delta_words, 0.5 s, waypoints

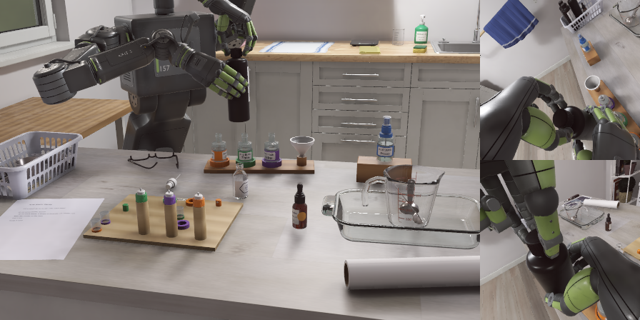R -16 294 1483, 71 62 33, 45 -4 -89, 48, tips 15 16 124, 22 78 126, 4 80 126, -13 76 122, -28 71 109. L -16 206 1484, 1 100 0, -100 1 8, 31, tips 15 -24 125, 24 -69 126, 7 -70 125, -10 -40 66, -21 -39 60. Base. Camera 512, -1 32 95, 100 3 0

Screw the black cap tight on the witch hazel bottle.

R up 1 tipaway 0 close 15t505552478i498470492m500481495r500493499l500501500 L up 1 cw 16 close 20t500491499i500506500m499505500r500500499l500500500 B500500500
